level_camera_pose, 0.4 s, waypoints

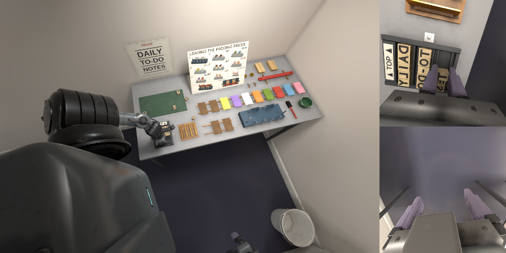R 219 783 -265, 0 100 0, 41 0 -91, 94. L -165 903 260, 10 100 2, 23 0 -97, 25. Base. Head 66 69. Camera 1754, 0 93 36, 100 0 0
R555696184500600500541500409094 L459726315510600502523500403025 B500500500 E500500

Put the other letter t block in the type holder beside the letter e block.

L458730315510600502523500403014
